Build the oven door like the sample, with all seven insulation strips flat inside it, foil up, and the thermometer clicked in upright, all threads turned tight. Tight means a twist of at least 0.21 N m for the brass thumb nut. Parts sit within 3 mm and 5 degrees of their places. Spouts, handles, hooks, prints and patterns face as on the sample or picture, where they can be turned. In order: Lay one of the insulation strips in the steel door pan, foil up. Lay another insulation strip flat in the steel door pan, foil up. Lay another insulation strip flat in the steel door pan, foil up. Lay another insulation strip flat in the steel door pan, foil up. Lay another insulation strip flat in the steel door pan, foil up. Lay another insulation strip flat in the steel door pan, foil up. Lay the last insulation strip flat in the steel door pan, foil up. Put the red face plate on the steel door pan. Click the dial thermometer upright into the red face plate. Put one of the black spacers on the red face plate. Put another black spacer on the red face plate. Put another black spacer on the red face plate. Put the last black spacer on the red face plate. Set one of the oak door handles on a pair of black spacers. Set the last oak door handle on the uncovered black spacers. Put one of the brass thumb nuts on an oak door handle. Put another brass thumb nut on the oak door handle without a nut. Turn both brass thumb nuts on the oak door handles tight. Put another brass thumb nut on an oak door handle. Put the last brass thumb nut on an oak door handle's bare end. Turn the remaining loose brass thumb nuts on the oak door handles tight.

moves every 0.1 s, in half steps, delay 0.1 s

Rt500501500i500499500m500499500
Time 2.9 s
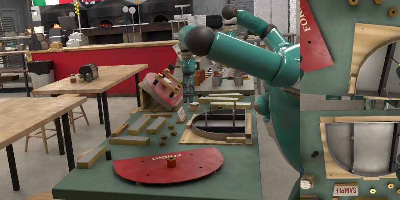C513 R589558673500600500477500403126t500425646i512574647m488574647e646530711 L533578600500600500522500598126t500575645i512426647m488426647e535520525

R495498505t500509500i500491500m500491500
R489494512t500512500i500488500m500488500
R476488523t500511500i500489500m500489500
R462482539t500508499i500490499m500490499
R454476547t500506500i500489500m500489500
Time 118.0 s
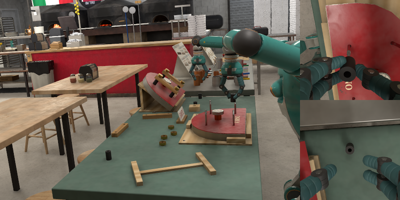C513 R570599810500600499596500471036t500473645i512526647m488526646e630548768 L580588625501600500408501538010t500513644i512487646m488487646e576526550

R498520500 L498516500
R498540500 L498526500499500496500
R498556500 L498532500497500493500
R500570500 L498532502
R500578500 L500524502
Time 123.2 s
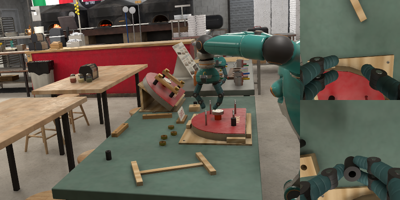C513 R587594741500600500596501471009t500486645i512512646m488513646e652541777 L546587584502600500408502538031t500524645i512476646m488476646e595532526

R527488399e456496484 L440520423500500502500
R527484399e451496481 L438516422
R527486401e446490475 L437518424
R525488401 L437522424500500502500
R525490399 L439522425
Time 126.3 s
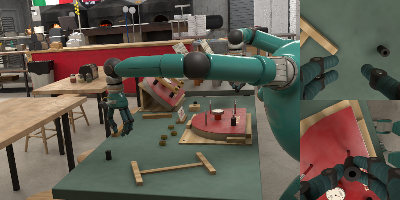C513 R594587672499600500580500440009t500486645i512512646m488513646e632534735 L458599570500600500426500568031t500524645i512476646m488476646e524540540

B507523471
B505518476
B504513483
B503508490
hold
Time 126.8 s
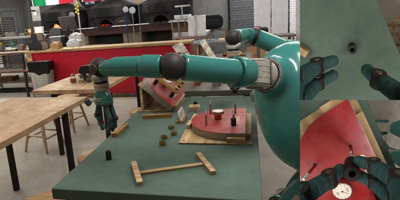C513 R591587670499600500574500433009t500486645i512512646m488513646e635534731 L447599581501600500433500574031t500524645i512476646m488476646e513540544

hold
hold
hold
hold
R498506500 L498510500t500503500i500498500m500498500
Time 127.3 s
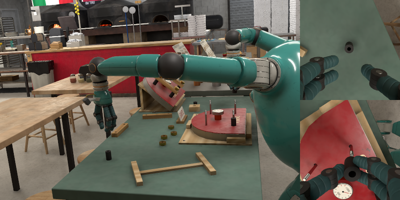C513 R591587670499600500574500433009t500486645i512512646m488513646e635534731 L446599582500600500433500574031t500524645i512476646m488476646e512540545

R500514500498500498500 L500520500i500497500m500497500
R500526498497500495500 L502538498
R500532500497500497500 L500556498
R500530500498500498500 L499572496
R500524500 L500580498
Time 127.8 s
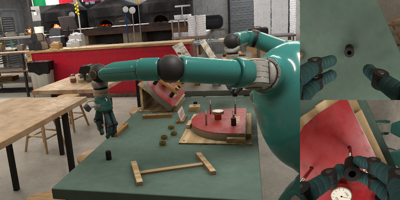C513 R591593670502600498574497433009t500486645i512512646m488513646e634539731 L446609581500600500433500574037t500527645i512474646m488473646e511544544

R500518500 L500572498
R500514500 L500558498
R500510500 L500538500
R500508500 L500524500
L500512500
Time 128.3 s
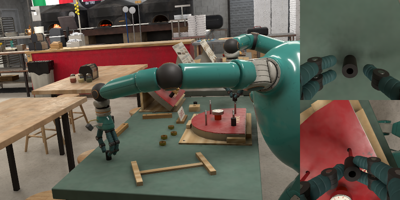C513 R591597670502600498574497433009t500486645i512512646m488513646e633541731 L446624581501600500433500574037t500527645i512473646m488473646e510549545

R500502500
hold
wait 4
R502500500
hold
hold
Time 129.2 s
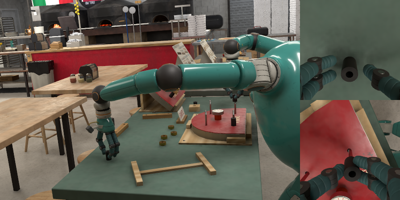C513 R591598670502600498574497433009t500486645i512512646m488513646e633541731 L446626581500600500433500574037t500527645i512473646m488473646e510550545

hold
R500506500 Lt500496500i500504500m500505500
R500514500
R500528500 Li500504500
R500538500 Lt500496500i500504500m500505500
R500542500 Li500504500m500505500
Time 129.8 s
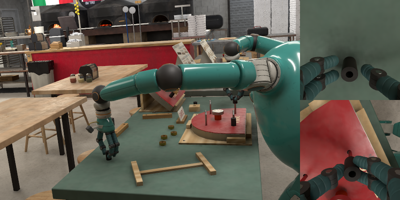C513 R591601670502600498574497433009t500486645i512512646m488513646e633543732 L446626581500600500433500574029t500524645i512477646m488478646e510550545

R500542500498500502500 Lt500496500i500504500m500505500
R500538500 Lt500496500i500504500m500505500
R500532500 Li500504500m500505500
R500522500 Lt500496500i500504500m500505500
R500512500 Lt500496500i500504500m500505500
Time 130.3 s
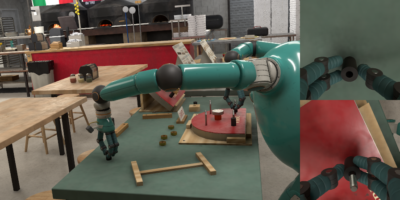C513 R591612671502600497574497433009t500486645i512512646m488513646e633550733 L446626581500600500433500574018t500518645i512482646m488484647e510550545

R500506500 Lt500501500i500504500m500500499
Lt500502500i500504500m500499499
Li500504500
Lt500499500i500500499m500501500
Rt500514494i500487495m500487495 Lt500493498i500503498m500505499
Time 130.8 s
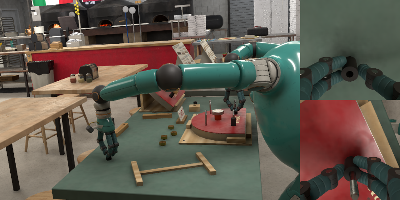C513 R591614671502600498574497433009t500486645i512512646m488513646e633551733 L446626581500600500433500574016t500519645i512487647m488485646e510550545

Rt500505498i500496498m500496498 Lt500489497i500506498m500508498
R500498500t500499500i500501500m500501500 Lt500490496i500507497
Rt500498500i500502500m500502500 Lt500489496i500509497m500509497
R500496500t500497500i500503500m500503500 L500498500t500487495i500510496m500511496
R502490500t500496500i500504500m500504500 L500490500
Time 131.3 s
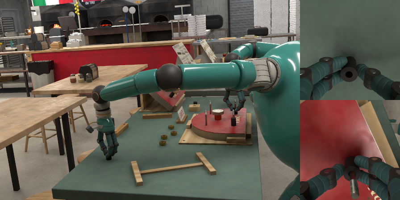C513 R591614671502600498574497433014t500484645i512515647m488515646e633551733 L446626581500600500433500574011t500516645i512488646m488487646e510550545

R502482500t500492500i500510500m500508500 L502476500t500486494i500511496m500512495
R500462500i500508500e501468496 L513456505
R498440500i500505500 L526440512t500485494i500512496
R498420500m500502500 L548432523t500483492i500513494m500514494
R499410506500500498500 L570436534t500481491i500515493m500515493
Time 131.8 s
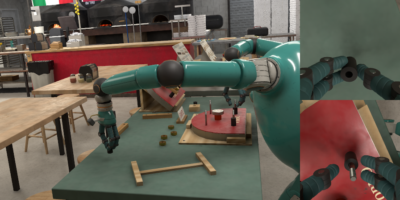C513 R591605671501600498574497433030t500476645i512523647m488523647e634545732 L449617582500600500433500574010t500515645i512489646m488488646e512545542

R490412526502498498500 L585446542m500516493
R479424548500496500500 L590456545
R469450571500490500500 L592462548i500514494
R462474586500484500500 L594468548
R460494594500482502500 L596472548e508484494
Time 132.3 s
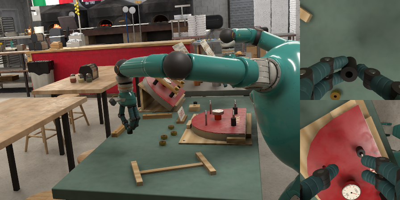C513 R587584680502600498576497436031t500475645i512523647m488524647e639536732 L471603593500600500433500574010t500515645i512489646m488488646e517538533

R460504595502482502500 L596476546e506480499
R460510595502480502500 L596478546e501486506
R458514593502480500500 L596480548
R458516593502480502500 L596482548
R458522593502480502500 L598484549
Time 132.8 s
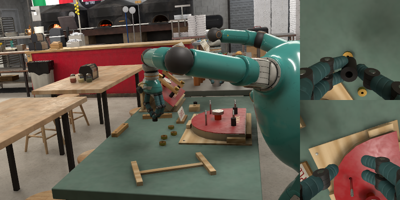C513 R576585706502600497587497450031t500475645i512523647m488524647e643540735 L497596606500600500433500574010t500515645i512489646m488488646e518534534

R460522594503480503500 L598482549
R460524594503482503500 L598484549
R458524593502482502500 L598486549e484486554
R458524593502480502500 L598486549e485482566
R459524591503480503500 L596486548e485486575
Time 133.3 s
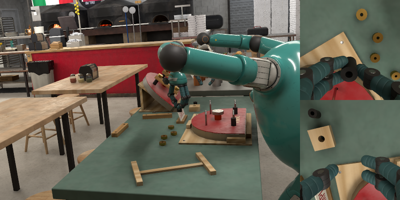C513 R565592734501600497595498468031t500475645i512523647m488524647e637546734 L527591621500600500433500574010t500515645i512489646m488488646e513531549

R462524588504484501500 L594486546e490484582
R466522576504488501500 L583488541e494484579
R469516563 L570490534e499486569
R478512542 L548494523e500492547
R486506526502498500500 L529496515e501496531
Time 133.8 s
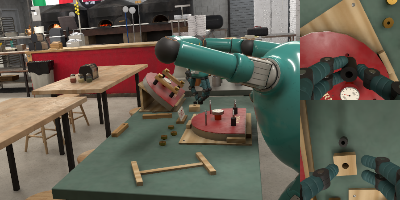C513 R557598753501600498598499478031t500475645i512523647m488524647e626548729 L548588631500600499433501574010t500515645i512489646m488488646e511528565

R493502511 L513498507e501496513
R497502503
L500498500
hold
hold
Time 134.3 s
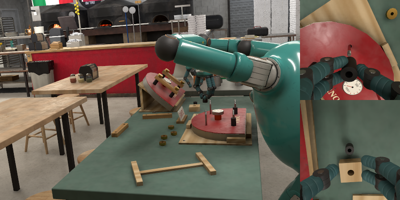C513 R555599757501600499598499479031t500475645i512523647m488524647e622548727 L552588633501600499433501574010t500515645i512489646m488488646e511527569

hold
R500508500t500497500i500503500m500503500 L500510500
R500520500 L500522500498500498500
R500538500 L500534500
R498556498500500502500 L498536500498500500500
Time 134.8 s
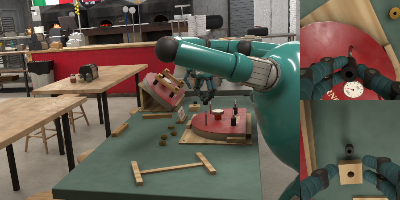C513 R555603757501600499598499479036t500473645i512526647m488526647e623551727 L552592633502600499433502574010t500515645i512489646m488488646e511529570

R498572498 L500530500
R500578500 L500522500
R500570500 L500516500
R500556500 L500512500
R500538500 L500506500
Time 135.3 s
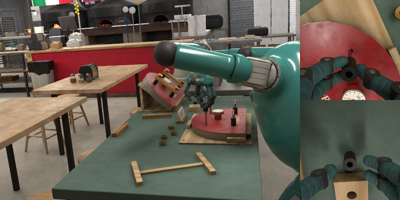C513 R555621757500600499598500479037t500472645i512526647m488526647e624560728 L551598633502600498433503574010t500515645i512489646m488488646e510532571

R500526500
R500512500 L500500500
hold
hold
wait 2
Rt500505500i500495500m500495500 L500506500
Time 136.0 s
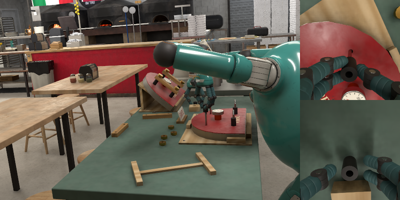C513 R555625757500600499598500478037t500472645i512526647m488526647e624562728 L551599633502600498433503574010t500515645i512489646m488488646e510532571

L500516500
Ri500495500m500495500 L500528500
Rt500505500i500495500m500495500 L500538498
Ri500495500m500495500 L500542500
Rt500504500i500495500m500495500 L500544500e496518507
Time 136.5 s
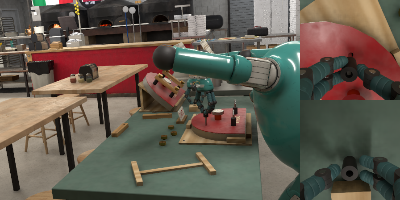C513 R555625757500600499598500479024t500479645i512520647m488520647e624562728 L551606633502600498433503574010t500515645i512489646m488488646e509535572

Rt500504500i500495500m500495500 L500538500e497514505
Rt500505500i500495500m500495500 L502530500e497514505
Rt500505500i500495500m500495500 L502522500e497510503
Rt500499500i500499500m500495500 L500514500
Rt500507497i500494498m500495498
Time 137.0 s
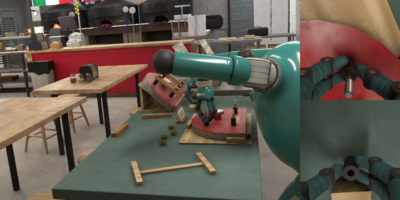C513 R555625757500600499598500478015t500483646i512515647m488515647e624562728 L552614633502600498433503574010t500515645i512489646m488488646e508540574

Rt500516493i500488495m500489495
Rt500523490i500483493m500485493 L500500500
Rt500521490i500484493
Ri500483492m500485493
hold
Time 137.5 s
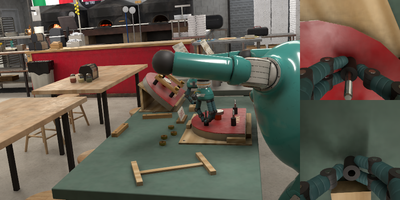C513 R555625757500600499598500479010t500485645i512513646m488513646e624561728 L552615633502600498433503574010t500515645i512489646m488488646e508540574

Rt500519491
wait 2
Lt500490496i500507497m500508497
Lt500501500i500501500m500501500
L500498500t500501500i500499500m500499500
R500498500 L500496500t500502500i500497500m500497500
R500490500 L500490500t500503500i500496500m500496500
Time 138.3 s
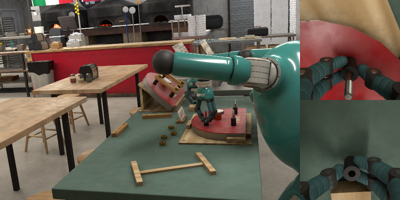C513 R555625757500600499598500479010t500485645i512513646m488513646e624562728 L552615633502600498433503574014t500518645i512488646m488487646e508540574

R500478500 L500480500t500507500i500490500m500491500
R499460496 L500460498t500507500i500490500
R497442487 L500438498t500504500i500493500
R497428469 L500416500
R495424450 L495406497
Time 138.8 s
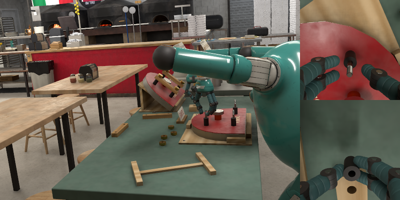C513 R555615755500600499598500478010t500485645i512513646m488513646e624557728 L552603633502600498433502574030t500525645i512477646m488478646e509535572

R491430432 L471414481500498500500
R490440420 L445432463500494500500m500499500
R488454409 L425458450498488500500
R486460407 L416478444498482500500e517498407
R487470405e486480491 L412492443500476502500e520502410
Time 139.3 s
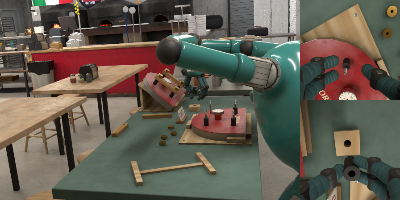C513 R551597731500600500598500479010t500486645i512513646m488513646e625548729 L536585623502600498427503568031t500525645i512477646m488476646e513528552

R487474403 L413498441500474502500
R488476401 L411504441500474502500
R488484401 L410510443500472502500
R486484400 L412512443500472502500
R486484400 L412512443500472502500
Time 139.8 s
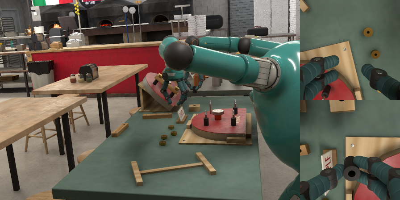C513 R548591705500600500598500479010t500486645i512513646m488513646e619545724 L512586607502600499412502548031t500525645i512477646m488476646e519531532

R488488399 L412514443500474502500
R486488400 L412514443500474502500
R486492400 L412516443500472502500
R486492400 L412518443500472502500
R486494398 L412518443500474502500
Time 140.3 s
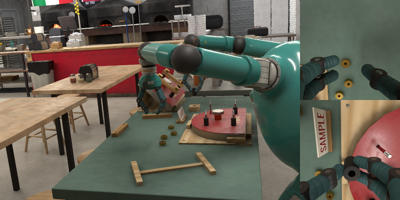C513 R544589680500600500598500479010t500486645i512513646m488513646e610543717 L491590593501600499403502526031t500525645i512477646m488476646e523533526

R486494400 L412518443500474502500
R486496400 L412520443500472502500
R486496400 L414522446502472502500
R486496400 L414520446502474502500
R486496400 L414520444500474502500e482508525
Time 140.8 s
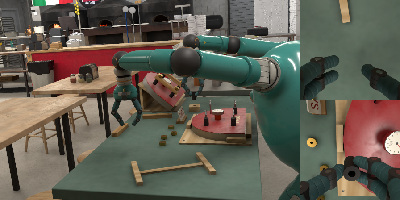C513 R540587650500600500598500479010t500486645i512513646m488513646e596540698 L464596576501600500400501498031t500525645i512477646m488476646e521536527

R486498400 L414522444500476502500e478508532
R487498405 L415520448500482502500
R488498417 L426518455500488500500
R491500432 L439516462500492500500
R494500454i500484494m500484493 L459512474
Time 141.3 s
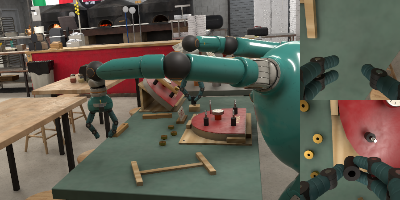C513 R537587626500600499598500479010t500486645i512513646m488513646e588539679 L444601562501600500401501483031t500525645i512477646m488476646e514540538

R496500472 L477506484
R499498487 L490502491
L497500497500500502500
hold
hold
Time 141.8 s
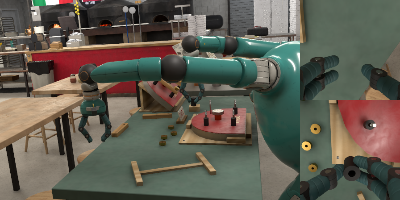C513 R536587622500600499598500479010t500485645i512513647m488513646e587539676 L440602560500600500402500483031t500525645i512477646m488476646e513542540

hold
B500499499
B501498492
B502495478
B503491462
B505488448
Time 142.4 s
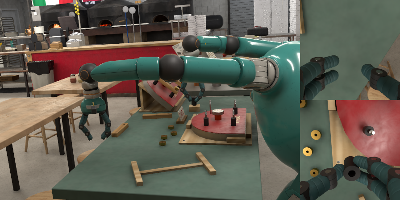C513 R538587627500600499597500475010t500485645i512513647m488513646e589539679 L439602570500600501401500487031t500525645i512477646m488476646e512541545

B506486438
B506485431
B505484429
B505484432
B505485437
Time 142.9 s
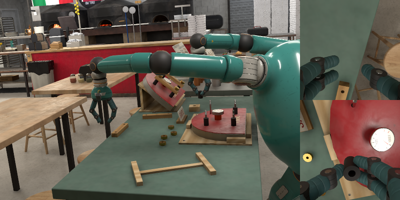C513 R553587663500600499586500450010t500485645i512513647m488513646e617539699 L442602633500600500401500514031t500525645i512477646m488476646e505541592

L500500500 B505488446
B504491459
B503494474
B501498489
hold
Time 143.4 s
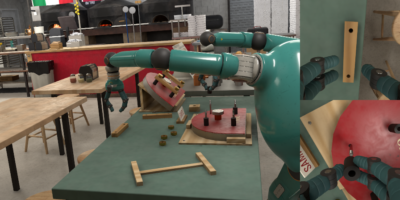C513 R563587679500600499579500438010t500485645i512513647m488513646e632539705 L450602665500600500404500527031t500525645i512477646m488476646e507542614

hold
hold
hold
hold
hold
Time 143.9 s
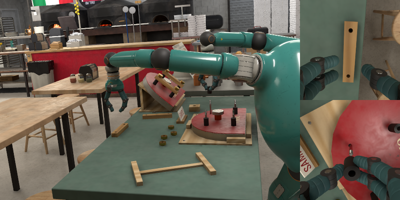C513 R563587678500600499579500439010t500485645i512513647m488513646e632539705 L450602664500600500404500527031t500525645i512477646m488476646e507541614

hold
R500510500498500498500 L500508500t500507500i500492500m500493500
R500522502499500496500 L500520500
R500532502497500493500 L500540500t500506500
R500534500 L500556500
R500530500498500498500 L500570498
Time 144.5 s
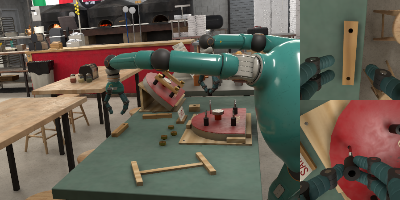C513 R563592678503600498579496439010t500485645i512513647m488513646e631542705 L450608664500600500404500527045t500531645i512470646m488470646e506544615

R500524500 L500576498
R498516500 L502570500
R500512500 L500558500
L500540500
Rt500518492i500483492 L500524500
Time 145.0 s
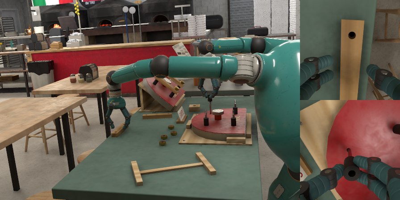C513 R563597678504600497579495439010t500485645i512513647m488513646e631544705 L450625664500600500404500527046t500532645i512469646m488469646e506550616

R500500500 L500510500
hold
hold
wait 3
L498498500
hold
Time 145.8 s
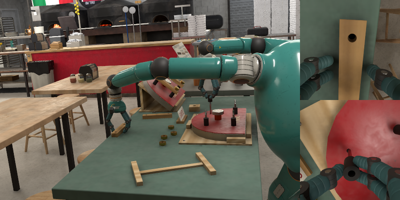C513 R563598678504600497579495439010t500485645i512512646m488513646e631545705 L450628664500600500404500527046t500532645i512469646m488469646e505551616

hold
hold
R500506500 Lt500495500i500504500m500505500
R500516500
R500530500 Lt500495500i500504500
R500538500 Lt500495500i500504500m500504500
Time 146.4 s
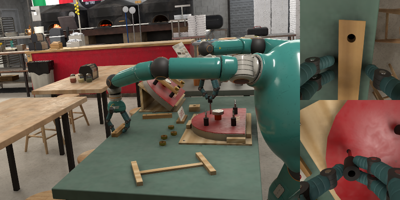C513 R563599678504600497579495439010t500485645i512512646m488513646e631546705 L450628663500600500404500527039t500529645i512472646m488473646e505551616

R500542500 Lt500495500i500504500m500504500
R500544502 Lt500495500i500504500m500504500
R500538500 Lt500495500i500504500m500504500
R500532500 Lt500498500i500504500m500504500
R500522500 Lt500501500i500501500m500499500
